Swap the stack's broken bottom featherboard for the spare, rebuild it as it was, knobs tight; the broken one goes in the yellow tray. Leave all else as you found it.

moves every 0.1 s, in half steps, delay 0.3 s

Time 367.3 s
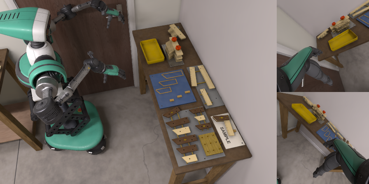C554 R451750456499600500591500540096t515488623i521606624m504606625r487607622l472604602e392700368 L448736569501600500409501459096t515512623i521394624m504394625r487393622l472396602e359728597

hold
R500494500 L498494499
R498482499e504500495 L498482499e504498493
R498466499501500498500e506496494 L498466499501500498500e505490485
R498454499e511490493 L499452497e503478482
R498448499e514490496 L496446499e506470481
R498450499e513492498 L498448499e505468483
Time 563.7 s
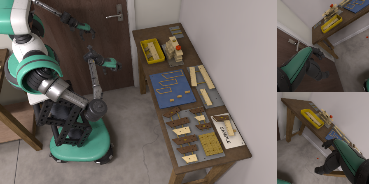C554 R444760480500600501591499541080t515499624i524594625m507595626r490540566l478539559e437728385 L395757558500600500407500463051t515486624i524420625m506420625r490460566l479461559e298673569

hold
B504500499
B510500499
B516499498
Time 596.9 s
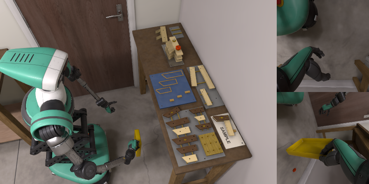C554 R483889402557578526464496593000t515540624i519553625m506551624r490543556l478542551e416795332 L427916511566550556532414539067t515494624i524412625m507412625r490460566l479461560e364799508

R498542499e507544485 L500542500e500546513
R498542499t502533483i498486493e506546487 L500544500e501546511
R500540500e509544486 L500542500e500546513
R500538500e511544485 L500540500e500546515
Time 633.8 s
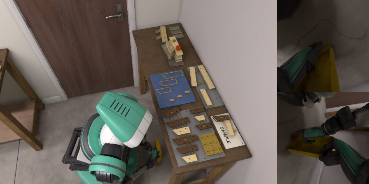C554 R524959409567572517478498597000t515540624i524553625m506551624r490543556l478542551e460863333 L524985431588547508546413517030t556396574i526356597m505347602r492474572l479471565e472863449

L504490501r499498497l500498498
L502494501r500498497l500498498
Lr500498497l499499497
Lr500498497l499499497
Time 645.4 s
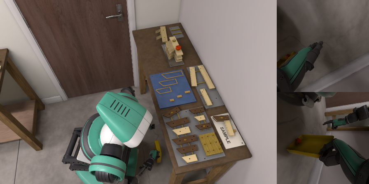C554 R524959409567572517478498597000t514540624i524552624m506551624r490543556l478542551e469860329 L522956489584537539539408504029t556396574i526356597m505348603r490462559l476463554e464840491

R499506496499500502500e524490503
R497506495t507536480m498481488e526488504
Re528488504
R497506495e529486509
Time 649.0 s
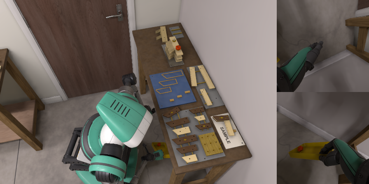C554 R523943409502595530595489528000t516541624i522555625m506550624r490543556l478542551e466861319 L521927518578522559528404498029t556396574i526356597m505348603r490462559l476463554e468816505

R527454481524518503500
R525454480520516502500
R526456477519516500500
R524458476519514500500
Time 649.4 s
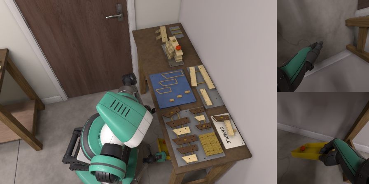C554 R529934407504588547599490510000t517541624i523555626m506550624r490543556l478542551e463861313 L521927518578522559528404498029t556396574i526356597m505348603r490462559l476463554e468816505

R525458474517512499500
R525458474515512498500t502535481i495479490m498484489
R525460474513512498500
R523460472513512500500
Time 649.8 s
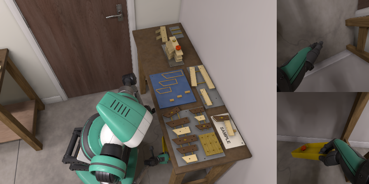C554 R534925402509581558600491498000t517541624i524555626m506550624r490543556l478542551e460860308 L521927518578522559528404498029t556396574i526356597m505348603r490462559l476463554e468816505

R524460470511510499500t502535481i494481491
R525462468509510497500
R523462467508510496500
R523464467507510498500
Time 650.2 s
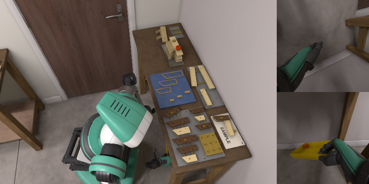C554 R540916396514575564599491488000t517540624i525554626m506550624r490543556l478542551e459859303 L521927518578522559528404498029t556396574i526356597m505348603r490462559l476463554e468816505

R520468469505510497500i493483492e490496486
R516476476503508497500e488500492
R509486486
hold
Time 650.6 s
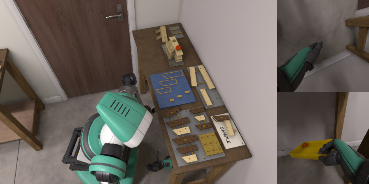C554 R545908389520572566598491481000t517540624i527554625m506550624r490543556l478542551e458857298 L521927518578522559528404498029t556396574i526356597m505348603r490462559l476463554e468816505

R500498500 L500498500
hold
hold
hold
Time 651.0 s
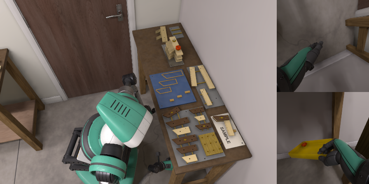C554 R547906387522572566597490478000t517540624i528553625m506550624r490543556l478542551e457857296 L521927518578522559528404498029t556396574i526356597m505348603r490462559l476463554e468816505

Ri491483491m498484490 B496502503
B488505510
B477510518
Ri492481490 B465514527
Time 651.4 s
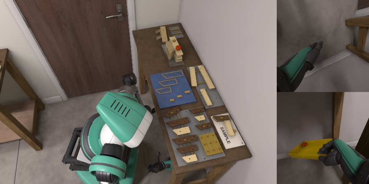C554 R547906387522571566597490478000t517540624i528553625m506550624r490543556l478542551e457857296 L521926518578522559528404498029t556396574i526356597m505348603r490462559l476463554e468816506

B456518534
B448520540
B443522545
B439523548
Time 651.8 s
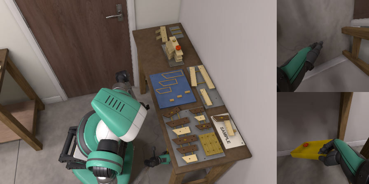C554 R536906401518571568598490484000t517540624i526554625m506550624r490543556l478542551e453857303 L503927530574522564529404499029t556396574i526356597m505348603r490462559l476463554e454816513

Ri493480490m499485491 L498498499 B438524549
B438523548
B441522546
Rt502535481i495478489m500486492 B447521542
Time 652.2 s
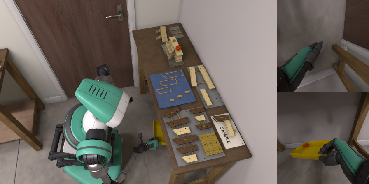C554 R511906430509571569599490497000t517540624i526554625m506550624r490543556l478542551e442857321 L460927554565522573528404503029t556396574i526356597m505348603r490462559l476463554e416816529

B455518536
B463515529
B473511521
Rt501535481i496477488m500488493 B484507513
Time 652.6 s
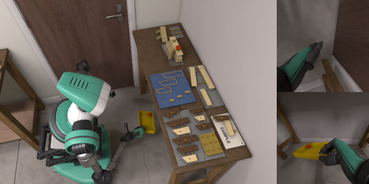C554 R482906454500571570599490510000t516541624i523555626m505549624r490543556l478542551e427857338 L416926570555522581527404507029t556396574i526356597m505348603r490462559l476463554e374816541

hold
hold
Rm499486492
Ri494479489m498485491
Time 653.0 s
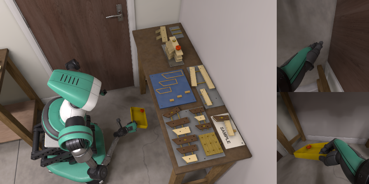C554 R469906464496572570598490516000t516541624i524555626m505549624r490543556l478542551e419857346 L396926576550522584527404509029t556396574i526356597m505348603r490462559l476463554e352816544

hold
hold
hold
hold
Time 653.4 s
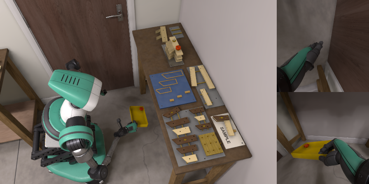C554 R469906463496571570598490516000t516541624i524554625m506550624r490543556l478542551e420857346 L397926576550522584527404508029t556396574i526356597m505348603r490462559l476463554e352816544

hold
R500494500 L500496500
R502486501e507484498 L502488501e496492499
R503478499501500498500t500534481i495478488m498486492e511470499 L502480501501500498500e491484495
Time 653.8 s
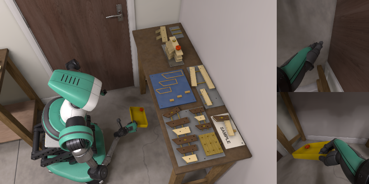C554 R469906463496571570598490516000t516541624i524555626m507550624r490543556l478542551e420857346 L397927576550522584527404508029t556396574i526356597m505348603r490462559l476463554e352816544

R503468499e506458502 L502472501e486480491
R498466499e501452503 L500468500e485476489
R502458501503500499500e501442504 L502460501e483468488
R502452501e501436504 L500454500500500500500e483462488
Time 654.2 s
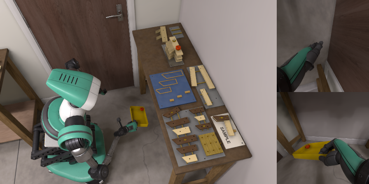C554 R470903463497572570598489516000t516541624i524555625m506550624r490543556l478542551e421854346 L397923576550521584526404508029t556396574i526356597m505348603r490462559l476463554e351814544

R501446498e501434504 L500448500e484456491
R499446497e501434503 L500446500e483454493
R501450498e499438504 L503450499e484458491
R500456500e496442507 L500456500e485464489
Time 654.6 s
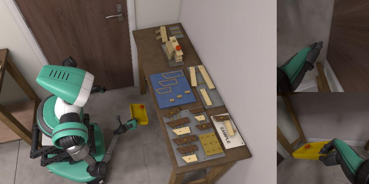C554 R470893464497571570598489516000t516540624i524555625m506550624r490543556l478542551e422842347 L398914576550520584526404508029t556396574i526356597m505348603r490462559l476463554e348807542

R500458500e493444508 L500458500e486466490
R501458498501500498500e494442506 L498458499e488464490
R499456497e494442506 L500458500e488464490
R500458500t499534481m498487492e491444508 L500460500e489466488
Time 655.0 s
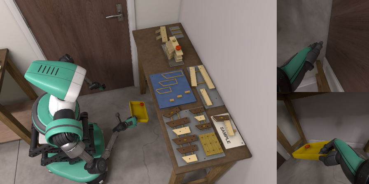C554 R470883464497571570598489516000t516540624i524555625m506550624r490543556l478542551e422828347 L398904576550521584526404508029t556396574i526356597m505348603r490462559l476463554e345798540

R500458500e491444510 L500458500e489464488
R500456500e493442508 L500454500e490460491
R500456500e491444508 L500456500e490462491
R501458498e491448508 L499460497e491466489
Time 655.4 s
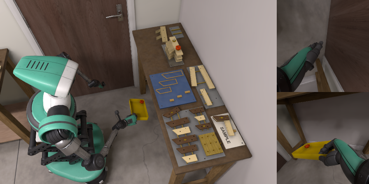C554 R470874464497571570598488516000t516540624i524554625m507550624r490543556l478542551e421816349 L398895576550521584526404508029t556396574i526356597m505348603r490462559l476463554e342790538

R499460497e491448508 L498462499e493466489
R498456499e493446508 L498458499e492462491
R498456499e491448508 L500456500e492462491
R501458498e491450510 L498460499e492462491
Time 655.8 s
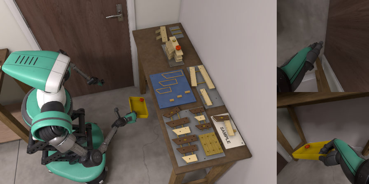C554 R470865464497571570598488516000t516540624i524554625m507550624r490543556l478542551e419804351 L398886576550521584526404508029t556396574i526356597m505348603r490462559l476463554e340782536

R500462500e491450510 L498462499e495464490
R500458500e493448508 L501458498e494460492
R498456499500500500500e491450508 L500456500e494460492
R501454498e492448506 L500456500e494460494
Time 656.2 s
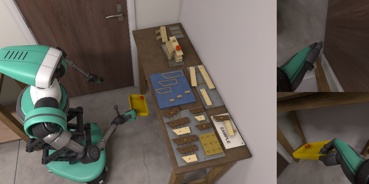C554 R470856463497571570598488516000t516540624i524554625m507550624r490543556l478542551e418793353 L398877576550521584526404508029t556396574i526356597m505348603r490462559l476463554e339775534

R500458500e491450508 L498460499e494462492
R500458500e493450508 L498458499e495462494
R498458499e494450506 L498456499e495460494
R499456497e494450506 L498456499e495460494
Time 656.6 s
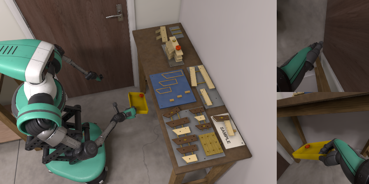C554 R470847463497571570598489516000t516540624i524554625m507550624r490543556l478542551e417782354 L398868576550521584526404508029t556396574i526356597m505348603r490462559l476463554e337766532

R501456498e492452506 L498458499e496462492
R498456499e494452506 L500458500e495460494
R498460499e494452506 L500460500e497462495
R500458500e494454506 L500458500e497462495
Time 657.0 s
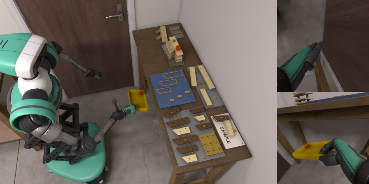C554 R470839463497571570598489516000t516540624i524554625m507550624r490543556l478542551e416771356 L397859576550521584526404508029t556396574i526356597m505348603r490462559l476463554e336758531

R500460500e494454506 L498460499e497462495
R498458499t498534482i495479489e494454506 L498460499e497460495
R498456499500500500500e496452505 L498456499499500502500e497460495
R500456500e496452505 L500456500e497458495
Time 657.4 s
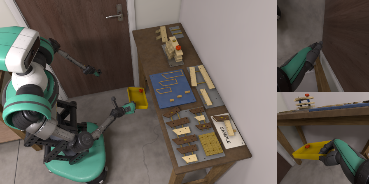C554 R470830463497571570598489516000t516540624i524554625m507550624r490543556l478542551e415761357 L397851576550521584526404508029t556396574i526356597m505348603r490462559l476463554e336750530

R500462500502500501500e493456508 L499462497e500464494
R498470499e488460511 L499470497e501468490
R499476497e489468509 L498476499e503474490
R500482500e494478506 L500484500e502484494
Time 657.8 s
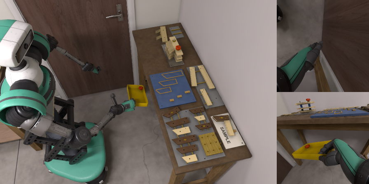C554 R470821464497572570598489516000t516540624i524554625m507550624r490543556l478542551e414750359 L397842576550521584527404508029t556396574i526356597m505348603r490462559l476463554e335741529

R498492499e499490502 L500492500e501492498
R500496500500500500500e503498499
Re501500496
hold
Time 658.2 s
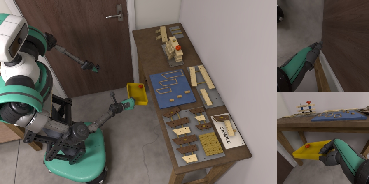C554 R469817463496571570598490516000t516540624i524554625m507550624r490543556l478542551e412743361 L397838576550521584527404508029t556396574i526356597m505348603r490462559l476463554e336736527

hold
hold
R487488494503500499500 L505490497494494498500
R476478490504502499500 L514482496490488499500
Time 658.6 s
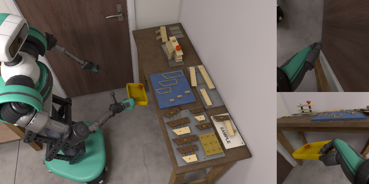C554 R469818463496572570598490516000t516540624i524554625m507550624r490543556l478542551e413743361 L397838576550522584527404508029t556396574i526356597m505348603r490462559l476463554e336736527

R473474487507502498500 L523472494484482497500
R472472489 L527466494478478497500
R472472489505500497500 L530462492476474497500
R474472490505500497500 L532462491474472496500
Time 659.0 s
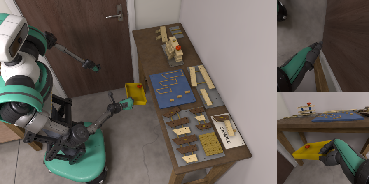C554 R466815462497571571598489515000t516540624i524554625m507550624r490543556l478542551e413742358 L399836575545525586526405515029t556396574i526356597m505348603r490462559l476463554e336735528

R474472488505500497500 L532460491475472494500
R474470490507500498500 L532458491475472494500
R474470490 L532458491474472496500
R476470490505502497500 L530460490474474496500
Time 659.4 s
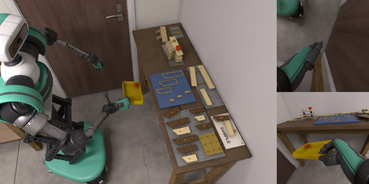C554 R461810460498569573598487514000t516540624i524554625m507550624r490543556l478542551e411742350 L404829573530540587518409536029t556396574i526356597m505348603r490462559l476463554e338730532

R478468491505502497500 L530458490476474497500
R478468491507500498500 L530458490476472497500
R478468489 L528458490474472496500
R478468491504500499500 L528458490474472496500
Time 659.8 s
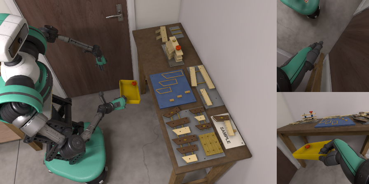C554 R456804458500567575598486513000t516540624i524554625m507550624r490543556l478542551e410741344 L410821571515555582506417555029t556396574i526356597m505348603r490462559l476463554e341726534

R480468492504500499500 L529454488476472495500
R480468492505500497500 L529452486479470494500
R480468492505500497500 L532448485481468492500
R480466490 L533446483483468493500
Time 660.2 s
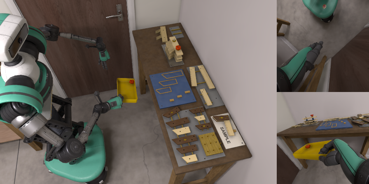C554 R451797456500564576598485512000t516540624i524554625m507550624r490543556l478542551e409740338 L416812568501570572491429569029t556396574i526356597m505348603r490462559l476463554e344724535

R482466490504500499500 L533442483483468493500
R484466491504500499500 L533442483483468493500
R481466492504500499500 L533442481483466493500
R483466493505500497500 L532442478483466493500
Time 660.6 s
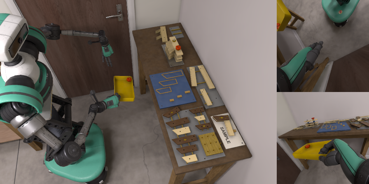C554 R447791454501563578598483512000t516540624i524554625m507550624r490543556l478542551e408738334 L422802565490579560470440574029t556396574i526356597m505348603r490462559l476463554e347723536

R483466493 L532440478483468493500
R485464493 L530440478483468493500
R487462494504500499500 L530440478483468493500
R489462495505500497500 L529442475483468493500
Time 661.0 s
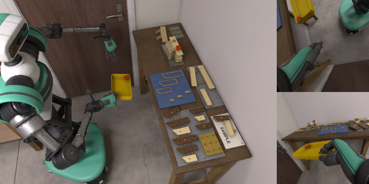C554 R444784452502561579598482511000t516540624i524554625m507550624r490543556l478542551e408736330 L429790560481587546449451571029t556396574i526356597m505348603r490462559l476463554e349722536

R489462495505500497500 L529442473484468491500
R491462495 L530442470484466491500
R492462498504500499500 L531440466485466489500
R492462498 L536436459487468488500
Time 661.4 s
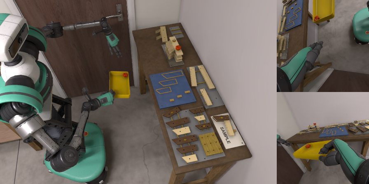C554 R441776451503559580598481511000t516540624i524554625m507550624r490543556l478542551e407734326 L435778554478593530431463562029t556396574i526356597m505348603r490462559l476463554e351720537

R495462496i495480489m497488493 L538432451490470484500
R495462496503500499500 L538432445491470482500
R494462498504500499500 L537434440491472482500
R496464499 L540436439491472482500
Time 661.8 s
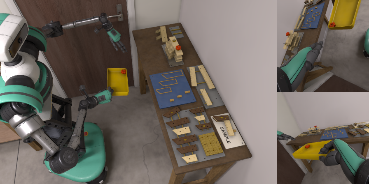C554 R439768450503558581598481510000t516540624i524554625m507550624r490543556l478542551e408731324 L442765546480597515415476547029t556396574i526356597m505348603r490462559l476463554e351719537

R498476499503498499500i495480490m496487493 L538438437491472482500
L536442438493474483500
L531452447493478487500
L523464459495482490500
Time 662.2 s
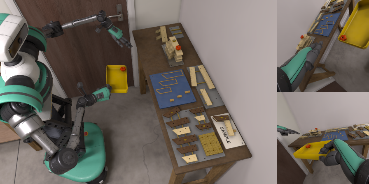C554 R438761450503557582598480510000t516540624i524554625m508550624r490543556l478542551e409729322 L451751533491599506405490529029t556396574i526356597m505348603r490462559l476463554e351719537

L513480477495490494500
hold
hold
L498500499
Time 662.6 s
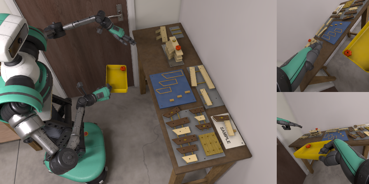C554 R438761449502557582597480511000t516540624i524554625m508550624r490543556l478542551e409728322 L457742522500600501401500514029t556396574i526356597m505348603r490462559l476463554e355721536

hold
B503501501
B507503503
B512506505
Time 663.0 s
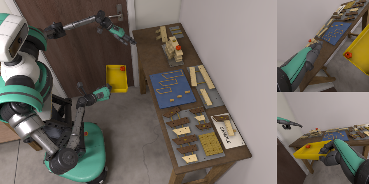C554 R438761450502557582597480511000t516540624i524554625m508550624r490543556l478542551e409728322 L458742522500600500401500514029t556396574i526356597m505348603r490462559l476463554e355721535

L505502504500500500500 B518509506
B523511508
L503502503 B527513510
B531515512
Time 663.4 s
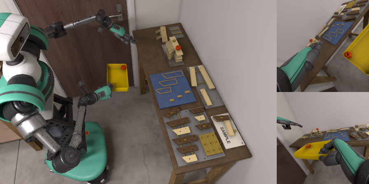C554 R441760452502557582597480512000t516540624i524554625m508550624r490543556l478542551e412728324 L459741525500600500401500513029t556396574i526356597m505348603r490462559l476463554e356721537

B535517513
B537518514
Rt498535481i495481490m497486492 B539520515
B542521516
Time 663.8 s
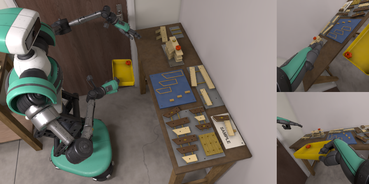C554 R450761464499557582597480515000t516540624i524554625m508550624r490543556l478542551e424728334 L467741537500600500401500510029t556396574i526356597m505348603r490462559l476463554e363721545

Rm497487493 B544521517
Rt499534481i495481491m500490495 B544521517
B544522517
Rm498487493 B543521516
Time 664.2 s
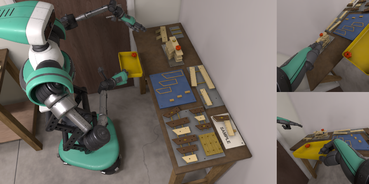C554 R463761480495557582596480519000t515540624i524554625m505550624r490543556l478542551e442728349 L476741554500600500400500506029t556396574i526356597m505348603r490462559l476463554e371721557

Rt499533482i496479489m498486492 B542520516
B540520515
Ri496477488m500489494 B538519514
Ri495479490 B534517513
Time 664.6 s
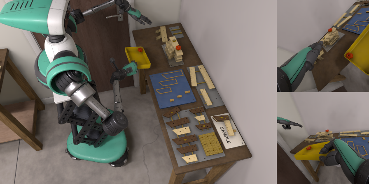C554 R476761499491557582595480524000t515541624i522556626m505551625r490543556l478542551e462728367 L485742573500600500400500501029t556396574i526356597m505348603r490462559l476463554e381721571

B531515512
Ri495480490m503493497 B527513510
B523511509
B518508507
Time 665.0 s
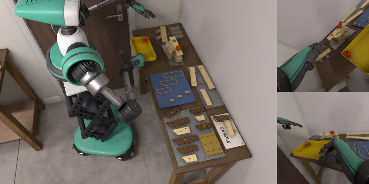C554 R486761515488557581594480528000t514541624i524555625m502550625r490543556l478542551e478728383 L492742590500600500400500496029t556396574i526356597m505348603r490462559l476463554e388721584

Rm500487492 B513506505
Rm499485491 B507504503
hold
Rm501488493
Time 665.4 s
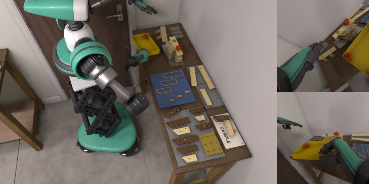C554 R492761525486557581593480530000t514541624i525555625m506552626r490543556l478542551e488728393 L496742600500600500400500494029t556396574i526356597m505348603r490462559l476463554e392721591

hold
hold
hold
hold
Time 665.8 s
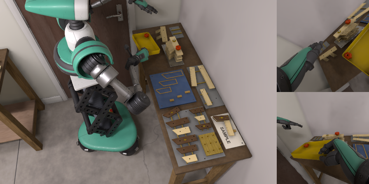C554 R492761526486557581593480530000t514541624i525555625m504551625r490543556l478542551e489728395 L496741601500600500400500494029t556396574i526356597m505348603r490462559l476463554e393721593

hold
hold
R508510507503502497500
R518522516506506495500
